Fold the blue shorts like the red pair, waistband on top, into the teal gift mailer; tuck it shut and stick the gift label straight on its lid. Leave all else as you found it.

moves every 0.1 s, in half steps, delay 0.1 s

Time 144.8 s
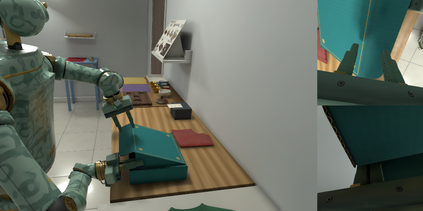C522 R490619410597482517482497598003e447602334 L472604438534594505407534486042e444571506

L503514493
L504514491501498498500e496520488
L504514491499498497500
L503514493499498497500
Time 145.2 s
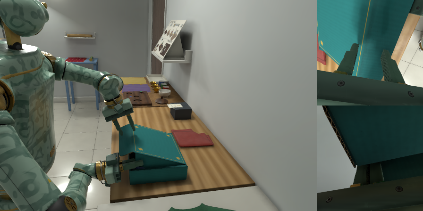C522 R490619410597482517482497598003e447602334 L472607437535594506408535485042e444574504

L502514494502498496500
L502512496
L503508499502500496500
L503506499
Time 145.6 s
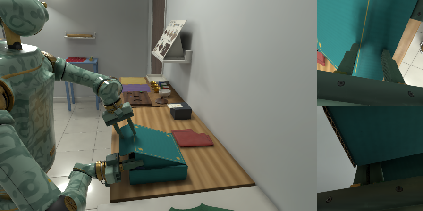C522 R490619410597482517482497598003e447602334 L473609436537593507409537483042e443577502

L503506499500500496500
L502506501500500496500
L502504501
L502502501501500498500
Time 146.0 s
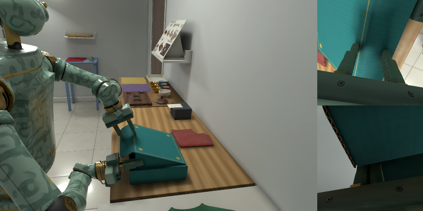C522 R490619410597482517482497598003e447602334 L474611435539592507410540484042e442579502

hold
hold
R500498500499498502510
hold
